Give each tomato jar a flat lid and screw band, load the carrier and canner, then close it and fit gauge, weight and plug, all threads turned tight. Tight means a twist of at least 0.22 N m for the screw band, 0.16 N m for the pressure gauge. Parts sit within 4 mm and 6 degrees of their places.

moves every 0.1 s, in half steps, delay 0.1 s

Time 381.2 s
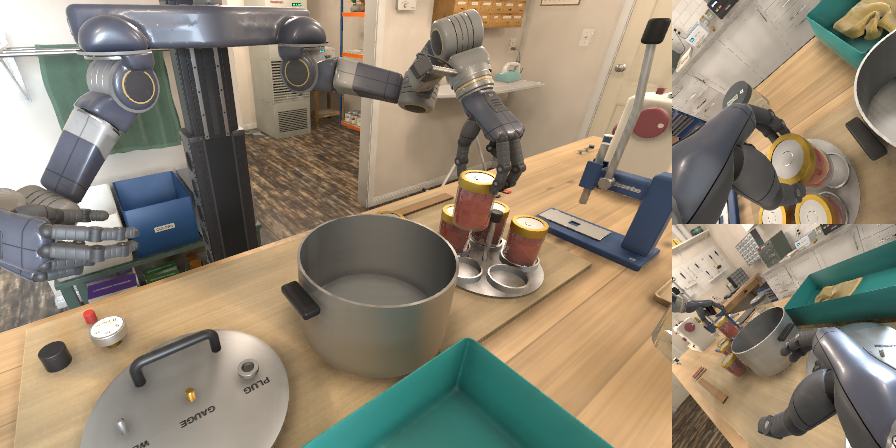C531 R427563352562534571575500434080t515499624i524594625m506595625r490540566l479539560e362584399 L564565387499600501445499583058t515489624i524416625m506417625r490457555l478458550e553543482

L502584503e493550514
L502558506e493536512
L501528504e496518505
hold
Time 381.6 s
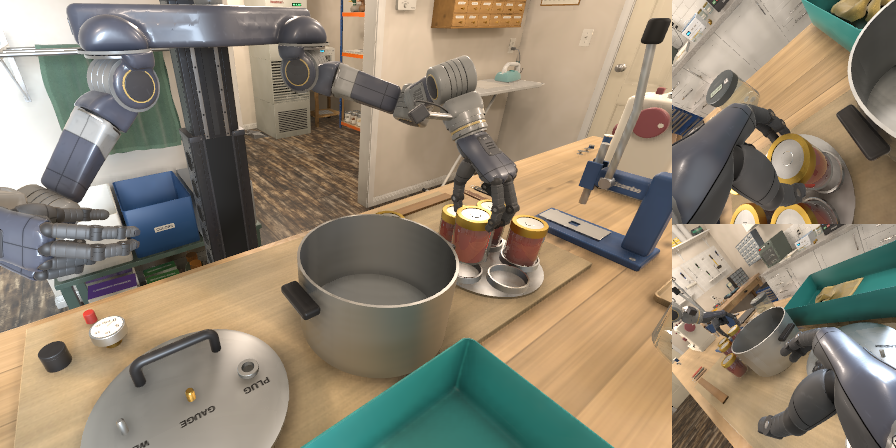C531 R427563352562534571575500434080t515499624i524594625m506595625r490540566l479539560e362584399 L564578387499600500444499583058t515489624i524416625m506417625r490457555l478458550e552551484

hold
hold
hold
L498510504
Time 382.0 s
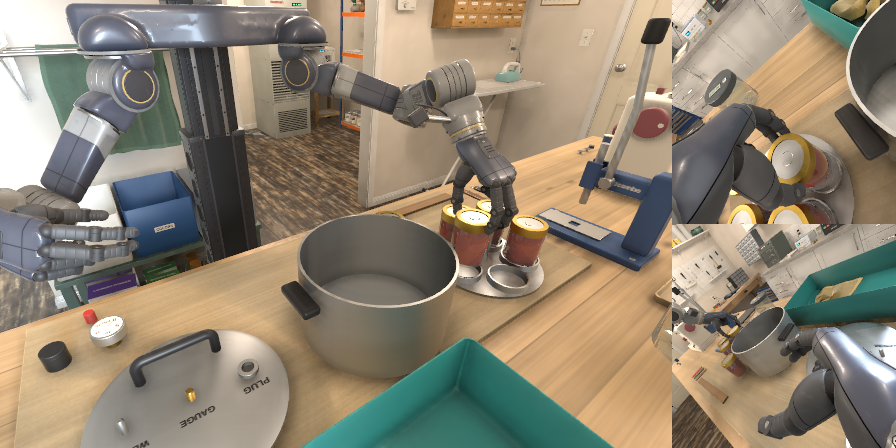C531 R427563352562534571575500434080t515499624i524594625m506595625r490540566l479539560e362584399 L564579387500600500444499583058t515489624i524416625m506417625r490457555l478458550e552551484

L495522503
L495528503
L498526501
L499520503
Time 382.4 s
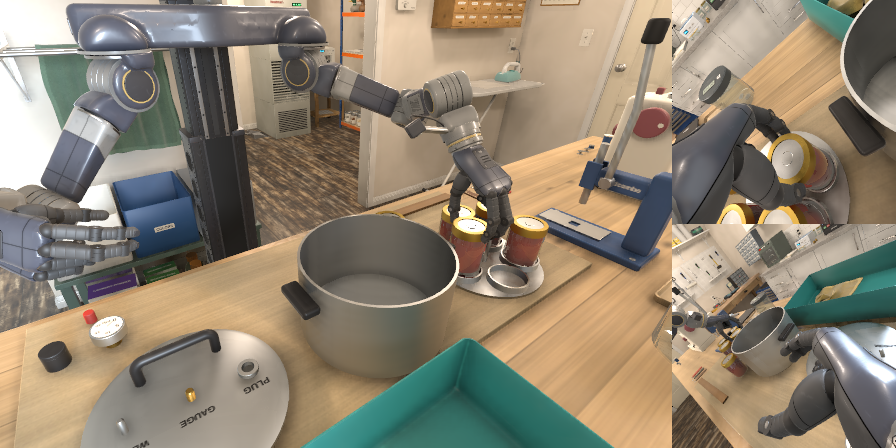C531 R427563352562534571575500434080t515499624i524594625m506595625r490540566l479539560e362584399 L564585387499600500444499583058t515489624i524416625m506417625r490457555l478458550e551555485

L499512503
L499504503
hold
hold
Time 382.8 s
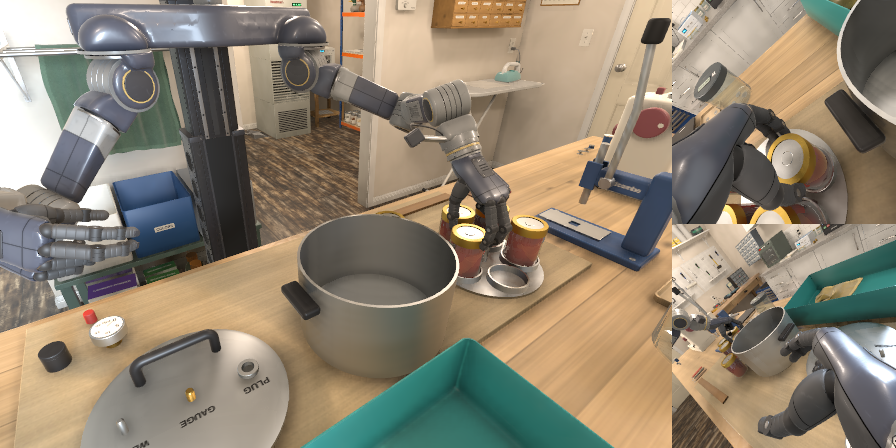C531 R427563352562534571575500434080t515499624i524594625m506595625r490540566l479539560e362584399 L564587387500600500444499583058t515489624i524416625m506417625r490457555l478458550e551556485

L499500503t501484499i498509500m501508499
L499498503500498500500t500495500i499503500m500503500
L498488504t500501500i500499500m500499500
L498474504
L497450502t500501500i500498500m500498500e509468492
L487438506t500503500i500497500m500497500
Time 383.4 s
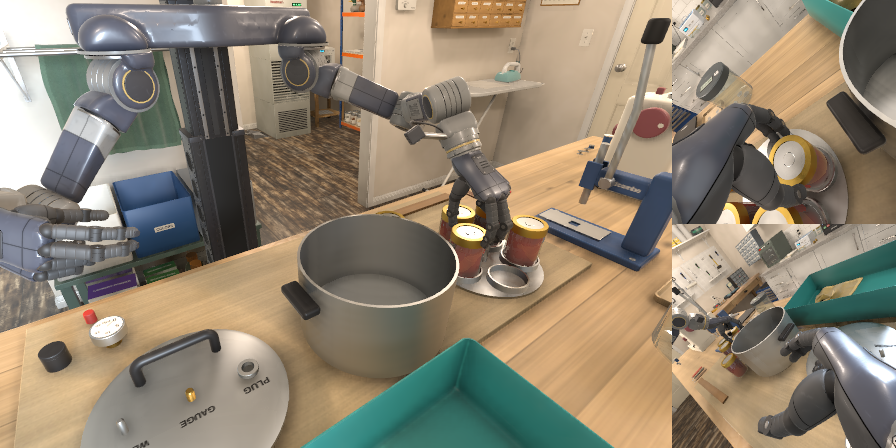C531 R427563352562534571575500434080t515499624i524594625m506595625r490540566l479539560e362584399 L564583387499600500444499583061t515491624i524415626m506416625r490457555l478458550e552553485

L453448519499500498500t500507500i500494500m500493500r500501502l500501501
L420466534r500502506l501502505
L403482543r500502504l500502504e502504513
L397494544r500501507l501501506e500504507
